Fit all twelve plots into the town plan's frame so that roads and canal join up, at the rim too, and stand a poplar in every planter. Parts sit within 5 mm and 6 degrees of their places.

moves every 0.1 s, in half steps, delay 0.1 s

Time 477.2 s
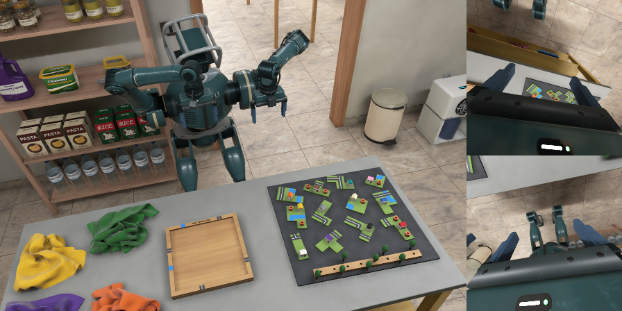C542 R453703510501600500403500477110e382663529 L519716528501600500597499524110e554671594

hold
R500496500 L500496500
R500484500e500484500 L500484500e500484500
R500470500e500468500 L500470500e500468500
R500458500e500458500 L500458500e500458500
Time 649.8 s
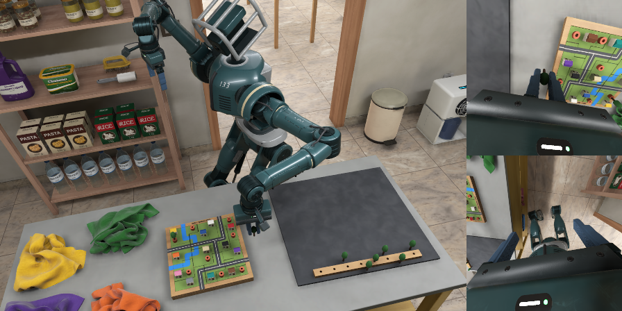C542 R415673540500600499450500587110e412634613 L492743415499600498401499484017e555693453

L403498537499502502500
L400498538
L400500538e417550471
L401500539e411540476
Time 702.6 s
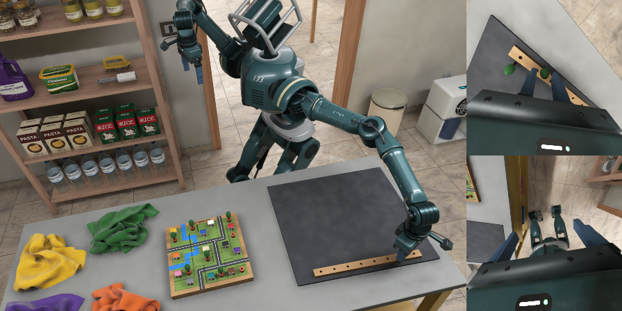C542 R448673546500600499450500587110e446634620 L615761394500600497422498438030e598691467

L500514500
hold
L500502500
hold
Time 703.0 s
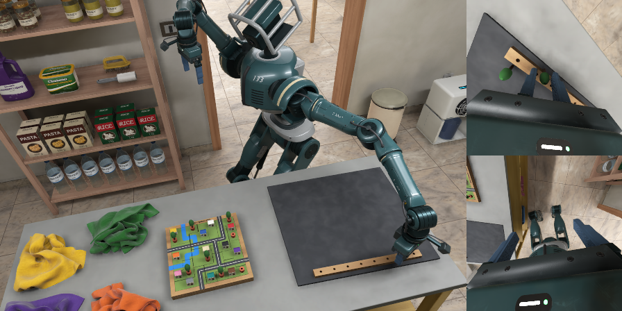C542 R448673546500600499450500587110e446634620 L615763394500600497422498438030e598692466

L500500500500500500470
hold
hold
hold
hold
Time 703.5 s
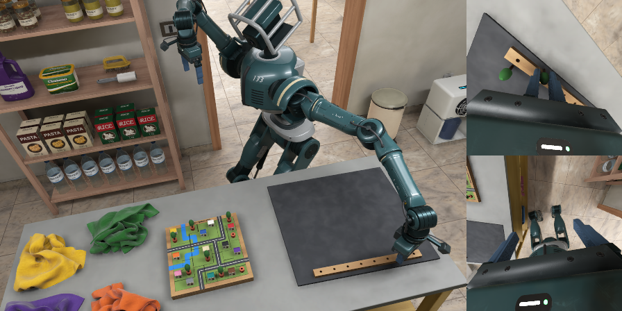C542 R448673546500600499450500587110e446634620 L615763394500600497422498438017e598692466

hold
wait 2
L500484500
L500466500
L496450502e513490512
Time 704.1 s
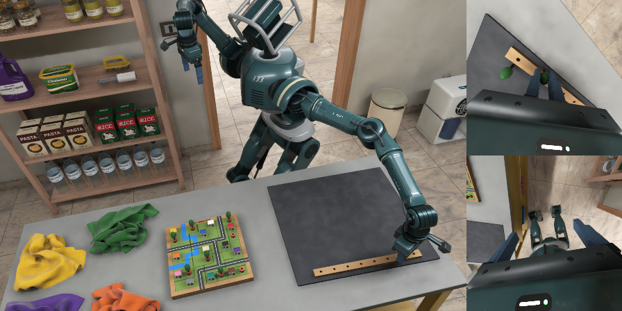C542 R448673546500600499450500587110e446634620 L615761393500600497422498438017e598691467

L488438503e515484516
L464434508
L438438516501502498500
L413458523
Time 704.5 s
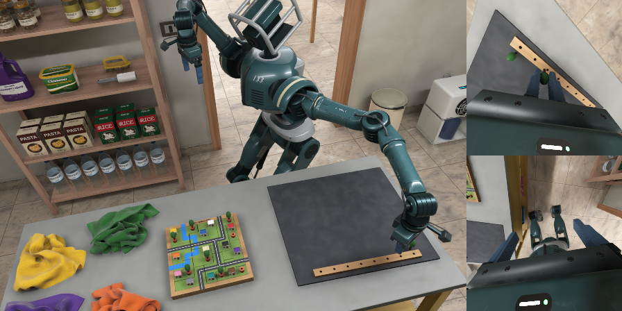C542 R449673546500600499450500587110e446634619 L609747395500600497421498438017e601687470

L401480526502502501500
L395494524
L394500526502502501500
L394502526502502501500
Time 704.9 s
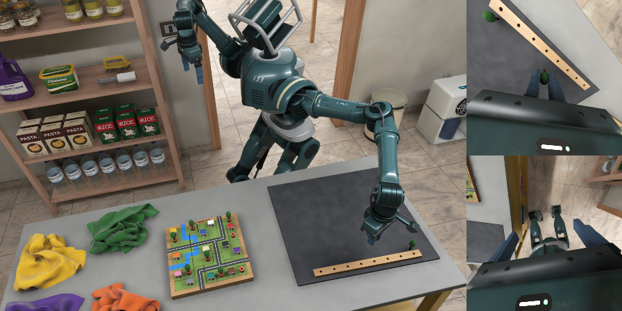C542 R448673546500600499450500587110e446634619 L587743400500600497420498439017e604681474

L392502524502502501500
L392500524502504501500
L394500526e484520478
L395500524499502502500e481522476
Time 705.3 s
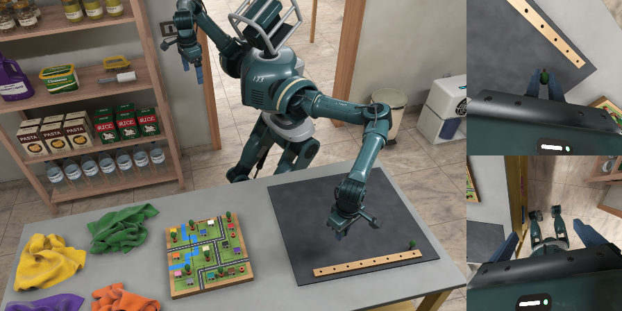C542 R448673546500600499450500587110e446634619 L564743405500600498419499441017e601680472

L393500523499502502500e473524470
L395500524500502500500
L393500523500504500500
L392500524
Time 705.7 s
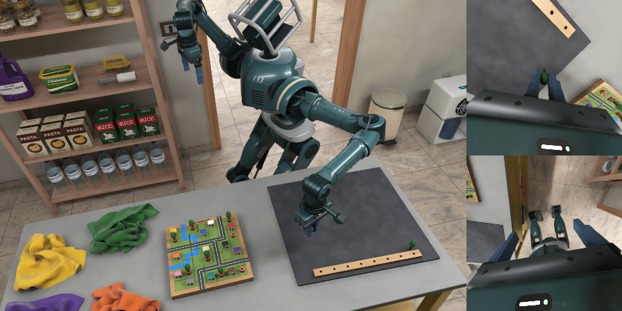C542 R448673546500600499450500587110e446635619 L540743411499600498418498442017e596686465

L392500524500502500500
L392500524500502500500
L393500523500504500500
L393498523
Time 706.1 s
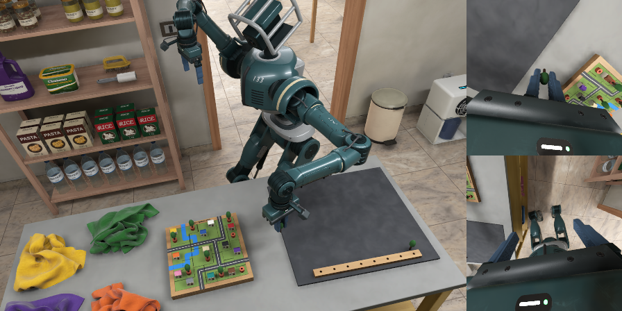C542 R448673546500600499450500587110e446635619 L514743417499600499417498444017e578701454

L392498524499502502500
L395500524499502502500e410534480
L400500523499504502500
L410500520
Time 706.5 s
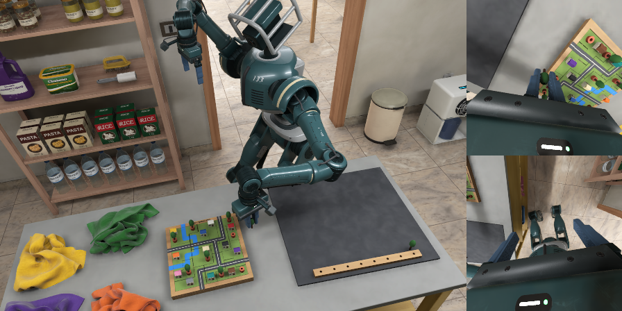C542 R448673546500600499450500587110e446634620 L491743422498600499416498446017e558709449

L422506517
L453522510e464500498
L478538506
L494538501
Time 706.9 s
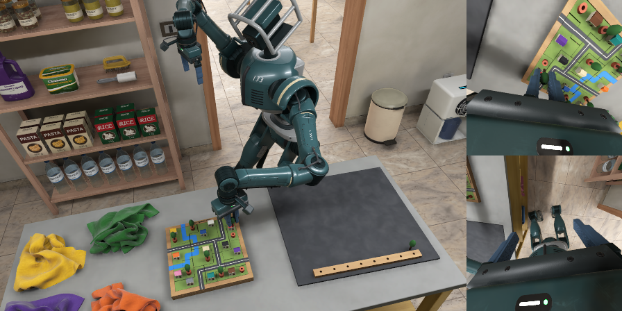C542 R448673546500600499450501587110e446634620 L479746425498600499416498446017e549711449

L500532500
L500518500
L500506500
hold
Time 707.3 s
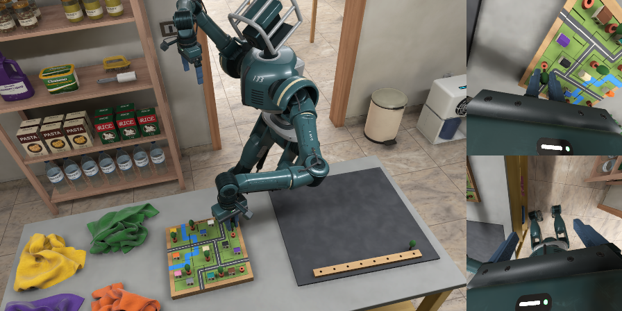C542 R448673546500600499450501587110e446634620 L479752425497600499416497446017e549713449

hold
L502508501
L503516500
L501518498
L500516500
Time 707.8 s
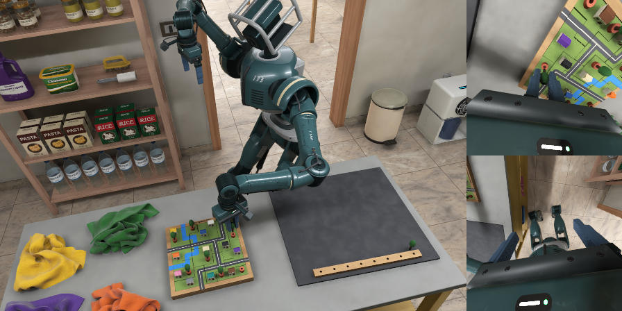C542 R448673546500600499450500587110e446634620 L479754425498600499416497446017e550713449

L499512502
L500510500
L500512500
L500514500
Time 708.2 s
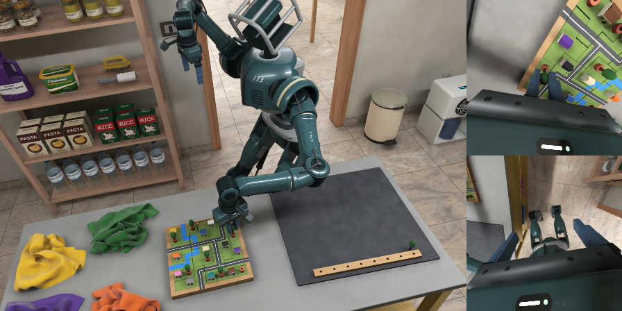C542 R448673546500600499450500587110e446634620 L479757425498600499416497446017e550714449

L500512500
L500510500
L500506500
hold
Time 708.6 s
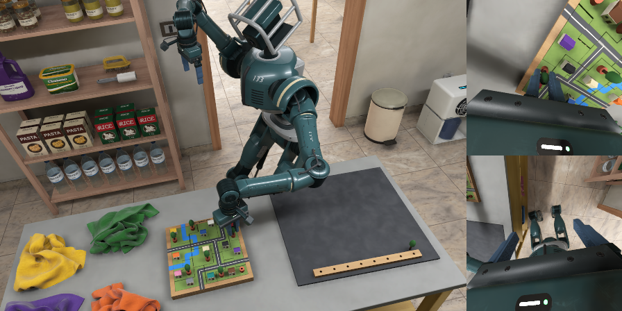C542 R448673546500600499450500587110e446634620 L479759425497600499416497446017e550715450

hold
hold
L500502500500500500510
L500502500500500500509
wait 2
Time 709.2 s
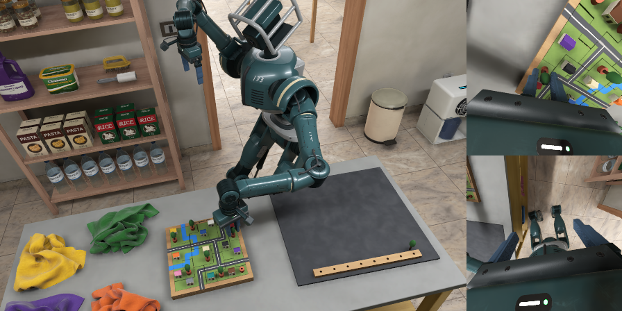C542 R448673546500600499450500587110e446634620 L479760425497600499416497446026e550715450

L500496500
L500484500
L501468498500500500504
L510452497
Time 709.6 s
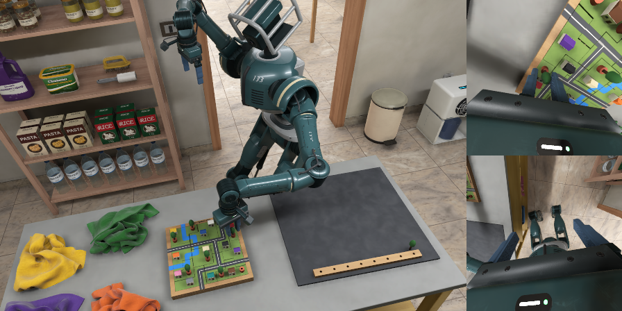C542 R448673546500600499450500587110e446634620 L479757425497600499416497446026e550714449

L525448496
L556468492
L587492490501500498500
L604502488
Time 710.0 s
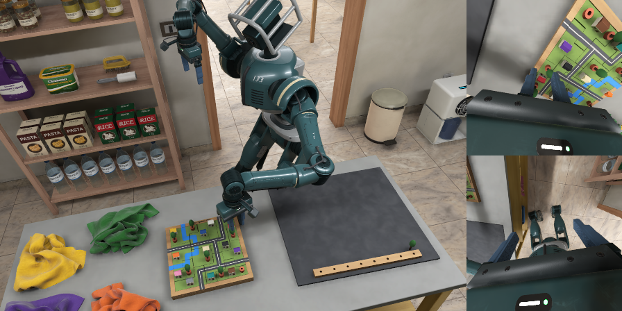C542 R448673546500600499450501587110e446634620 L485749424497600499416497446030e556711449

L608502486503498500500
L608500486
L607500487
L607500487
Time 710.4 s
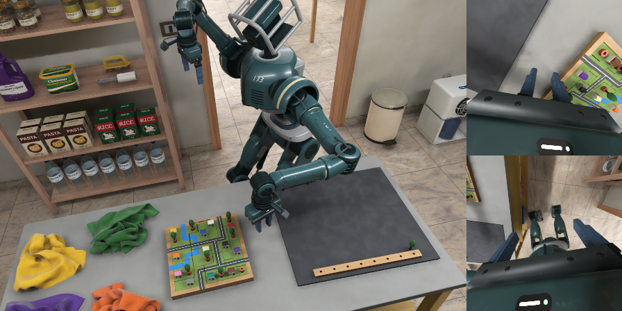C542 R448673546500600499450501587110e446634620 L509749421498600499416498445030e577702453

L605500486501498498500
L608502486e563444547
L607502487500498500500e554456545
L605500486e547460545
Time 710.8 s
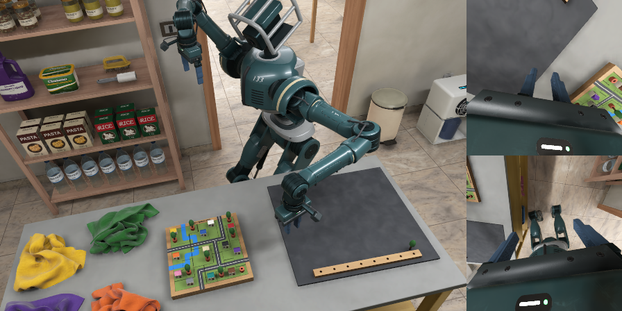C542 R448673546500600499450501587110e446635619 L535749417499600499417498445030e596686465

L605500486
L607502487501498498500
L605500486
L606500484
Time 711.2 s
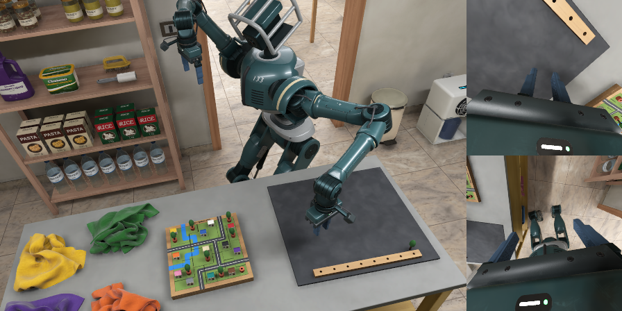C542 R448673546500600499450501587110e446634620 L555749414499600498417498444030e602680473

L605500486e523492530
L605500486500498500500e521496528
L605500486e518500523
L606500484
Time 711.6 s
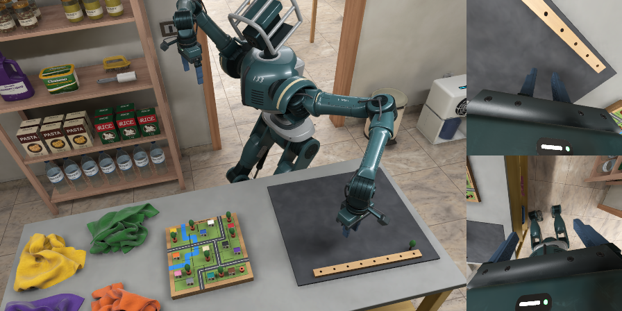C542 R448673546500600499450501587110e446634620 L579749411499600498417499444030e607677480

L604500485
L604500485
L604500485
L595500486498498499500
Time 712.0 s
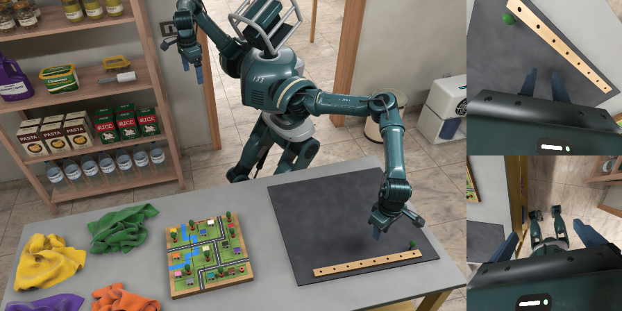C542 R448673546500600499450501587110e446634620 L605749408500600498418499443030e609679482

L585500486
L573504489
L559510491
L539520494e498528489
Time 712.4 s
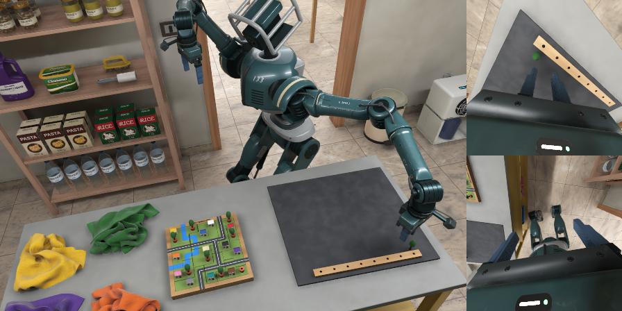C542 R448673546500600499450501587110e446634620 L624750405500600498418499442030e608683479

L521526496e498522493
L507518498e498510493
L501506498
hold
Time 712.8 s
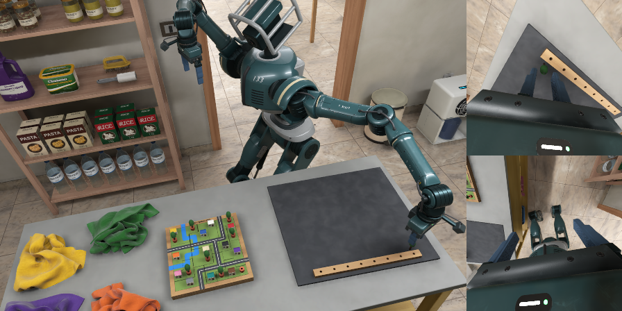C542 R448673546500600499450501587110e446634620 L628754405501600498418499443030e608686477

hold
L500512503499502502500
L501526506
L500534503
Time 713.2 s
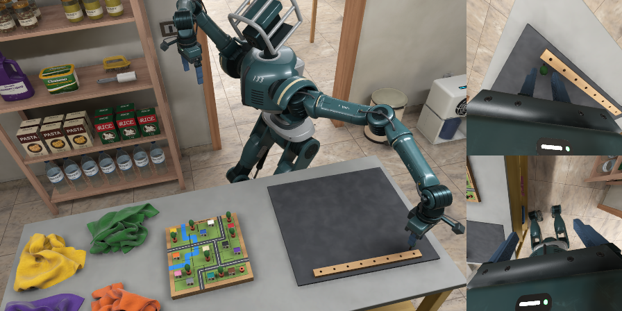C542 R448673546500600499450501587110e446634620 L628756405500600497418499443030e608687477

L500536500
L500530500
L498520499
hold
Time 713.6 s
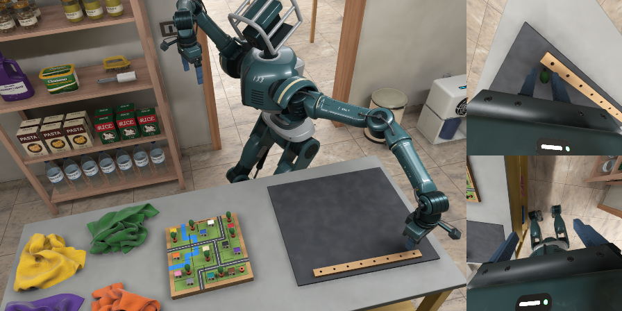C542 R448673546500600499450500587110e446634620 L628763405500600497418498443030e608689477

L500502500
L502500501500500500470
hold
hold
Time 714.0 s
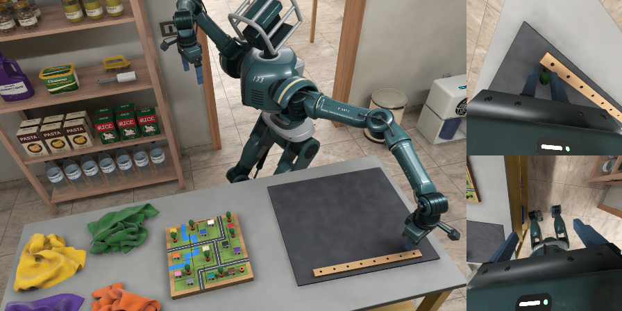C542 R448673546500600499450500587110e446634620 L628763405500600497418498443021e608690476

hold
hold
hold
L500486500
L500468500
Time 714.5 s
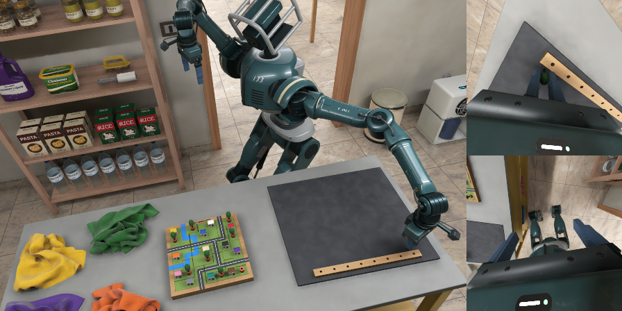C542 R448673546500600499450500587110e446634620 L628763405500600497418498443017e608690477

L497452500
L490440497500498500500
L468434496500494500500
L444438495500490500500e502470511
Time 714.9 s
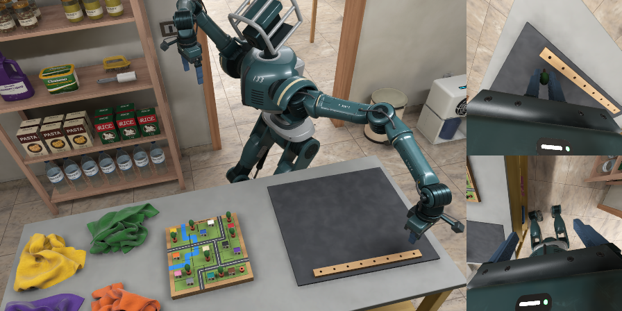C542 R448673546500600499450500587110e446634619 L626751405500600497418498442017e608685478

L420456493500486500500
L404476491502484501500
L397492491502482501500
L397500491500482500500
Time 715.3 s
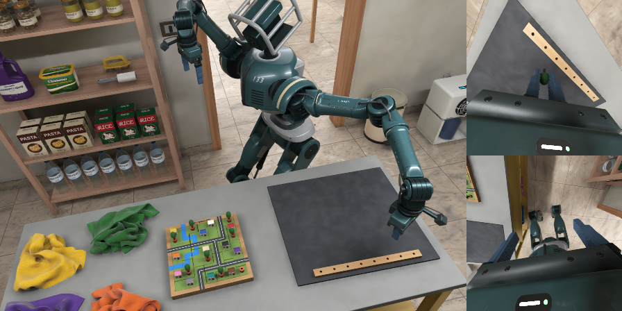C542 R448673546500600499450500587110e446635619 L607743403500600497425498434017e607679479

L397502491500482500500
L397500491500482500500e482506477
L396500490500482500500
L397500488500482500500
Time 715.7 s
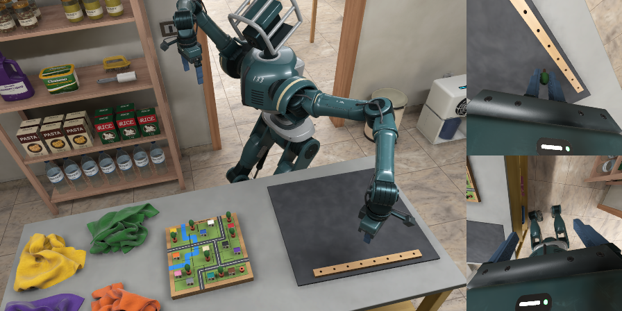C542 R448673546500600499450500587110e446634619 L584743401500600497435498424017e604678475

L398500489502482501500
L396500490500482503500
L396500490500482500500
L396500490498482499500
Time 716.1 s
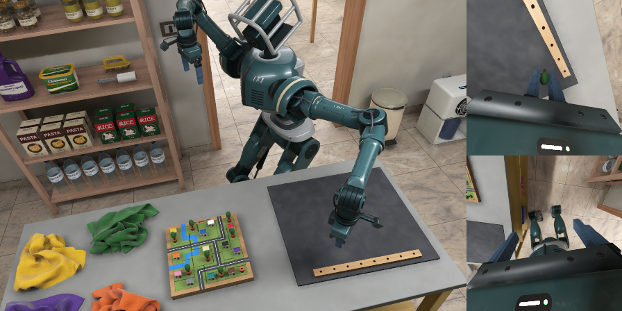C542 R448673546500600499450500587110e446634619 L558743398499600498447498415017e595684465

L396500490500482500500
L396500490499482502500
L394500488499482502500
L392498487498484499500
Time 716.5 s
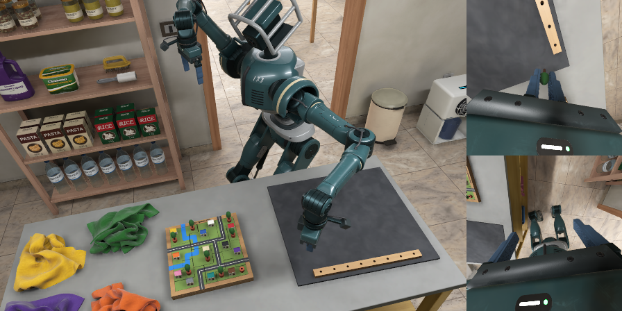C542 R448673546500600499450500587110e446634619 L538743397499600498458498409017e586693458

L392498487498484499500e403560466
L394498488499482502500e402540474
L393496490499482502500e399528482
L394498491500484500500
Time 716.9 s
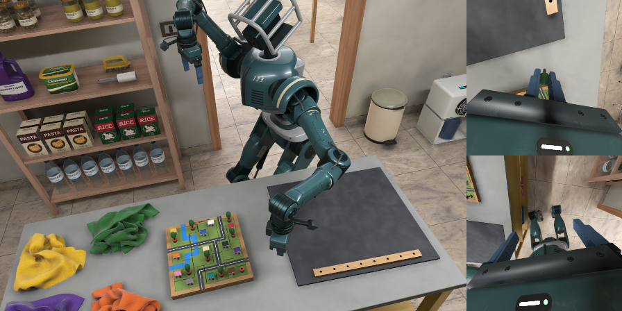C542 R448673546500600499450500587110e446634619 L515743394498600499471499404017e566707450

L398496489498484499500
L406498490497486500500
L417504491499490502500
L433512493499494502500
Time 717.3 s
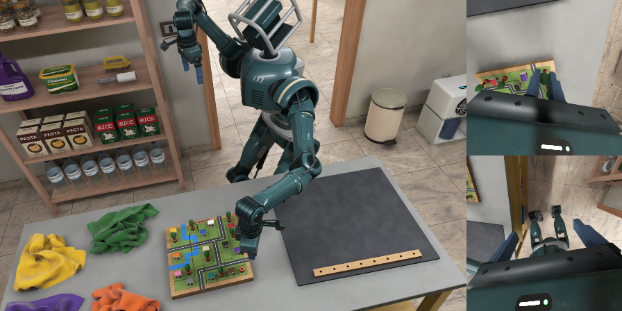C542 R448673546500600499450500587110e446634619 L494743392498600499482499402017e543708449

L458526496
L482540497
L497540498
L500530500
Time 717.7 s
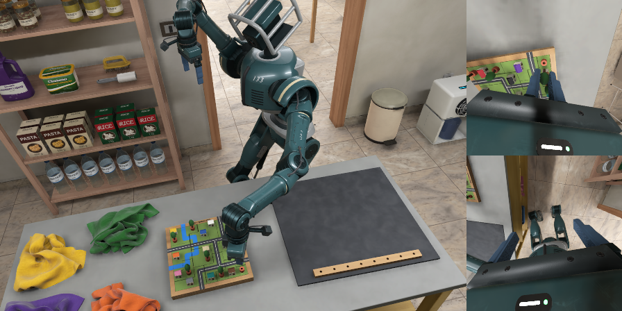C542 R448673546500600499450500587110e446634619 L486750391498600499484499401017e532708450

L502516501
L500504500
hold
hold
L502510501
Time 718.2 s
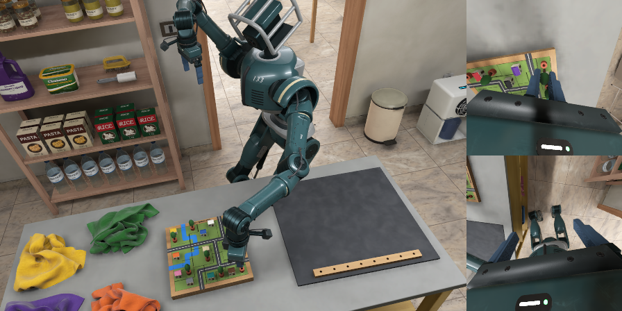C542 R448673546500600499450500587110e446634619 L486753391498600499484499401017e533710450

L502520501
L502520501
L499514502
L500512500
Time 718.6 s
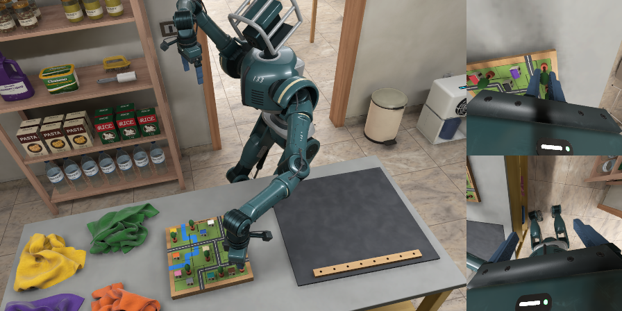C542 R448673546500600499450500587110e446634619 L486756392498600499484499401017e534712450

L500512500
L500512500
L500512500
L500512500
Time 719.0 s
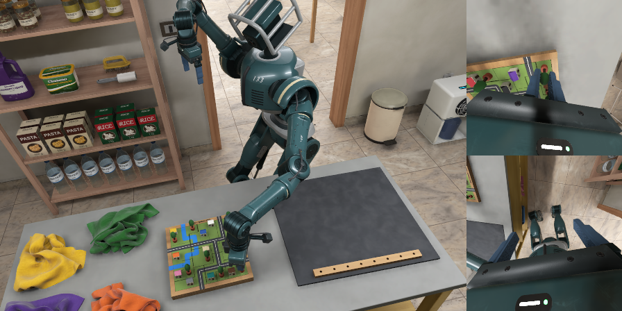C542 R448673546500600499450500587110e446634619 L486758392498600499484499401017e534713450

L500512500
hold
hold
hold
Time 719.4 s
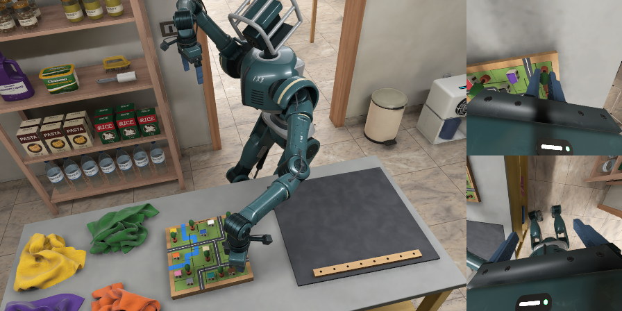C542 R448673546500600499450501587110e446634619 L486760392498600499484498401017e534713451

L500504500500500500510
L500504500500500500509
hold
hold
L500490500
